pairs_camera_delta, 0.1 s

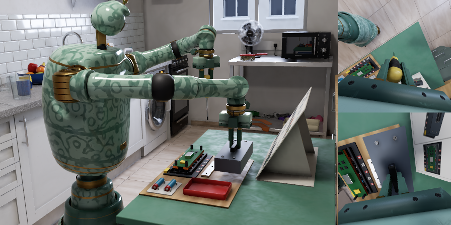R 239 118 1423, 2 97 25, 92 7 -38, 15. L 163 -127 1731, 2 96 29, 92 -13 37, 29. Base. Camera 568, -3 -97 -24

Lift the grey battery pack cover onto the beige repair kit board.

R: position x=+1 y=+21 z=+5 rotation rx=-0.2 ry=+0.0 rz=-0.2 grip=-15 | L: position x=+0 y=+0 z=+0 grip=-10 | base forward=+0 left=+0 turn_left=+0.0
